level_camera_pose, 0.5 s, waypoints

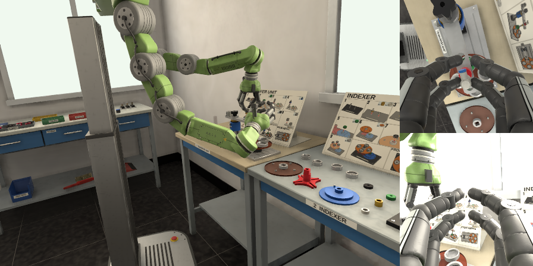R 255 202 1074, 50 -35 79, 85 6 -52, 4, tips 18 -10 147, 18 10 147, -18 10 147, -18 -10 147. L 216 240 1283, -9 97 24, 98 4 17, 9, tips 19 13 147, 18 -13 146, -18 -13 146, -18 14 146. Base. Camera 455, -2 26 97, 100 8 0
R564551519550465579585506448004t500500500i500500500m500500500r500500500 L554560571491597524598504517009t500500500i500500500m500500500r500500500 B500500500

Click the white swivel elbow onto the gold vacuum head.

R550577537529504596596500471004i500500499m500500499 Lm500514495r500486495
